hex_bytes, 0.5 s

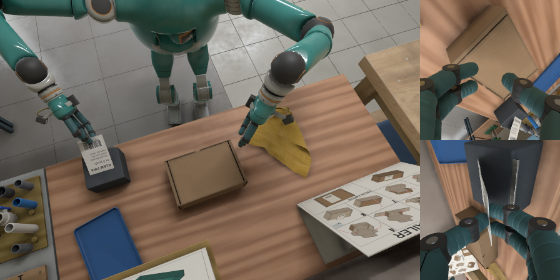R -365 728 281, 48 65 -60, -22 74 63, 0, tips 0 -8 144, 12 4 145, -12 5 145. L 104 663 263, -30 89 -34, -33 -43 -84, 26, tips 0 22 146, 12 -21 146, -12 -21 147. Base. Camera 1646, 1 93 36, 100 -1 0

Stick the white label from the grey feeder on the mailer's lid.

79260B691800800800FFF8008008008007F27F2800800800800800800800800800CB5800800800800800800800800800800800800
